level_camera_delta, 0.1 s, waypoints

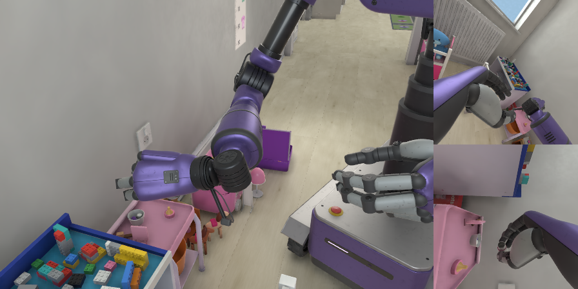R -254 649 854, -48 53 70, -87 -25 -42, 26, tips 26 55 217, 42 107 219, 11 107 219, -17 75 98, -39 74 89. L 277 447 624, -80 30 52, 51 -13 85, 53, tips 26 -42 218, 42 -121 220, 11 -122 219, -17 -71 116, -37 -69 104. Camera 1078, -2 51 86, 100 4 0

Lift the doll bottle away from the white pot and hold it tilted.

R510487499478494509486t501516496i498492498m500493498r500501499l501499500 L500500500500500500501t500500500i500500500m500500500r500500500l500500500
